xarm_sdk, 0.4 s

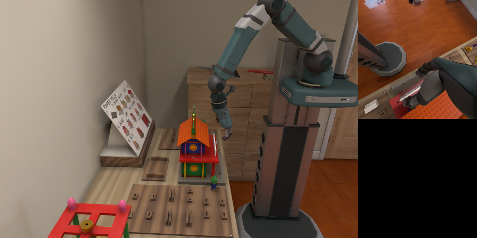R 131 -399 203, -60 -8 -80, 72 38 -58, 73, tips 15 3 124, 21 90 126, 4 91 126. Base. Camera 1209 -543 745, -91 -5 -42, -5 100 -1
arm.set_servo_cartesian([131.5, -398.6, 203.2, -144.0, -9.7, 110.8])
arm.set_gripper_position(642)
arm.move_thumb(15.4, 2.7, 124.3)
arm.move_index(21.1, 89.9, 125.5)
arm.move_middle(3.9, 90.5, 125.6)
base.move(0.0, 0.0, 0.0)

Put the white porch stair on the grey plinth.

arm.set_servo_cartesian([125.9, -400.5, 215.1, -143.0, -0.2, 84.3])
arm.move_thumb(15.5, 2.9, 124.4)
arm.move_index(21.1, 90.1, 125.5)
arm.move_middle(3.9, 90.7, 125.6)
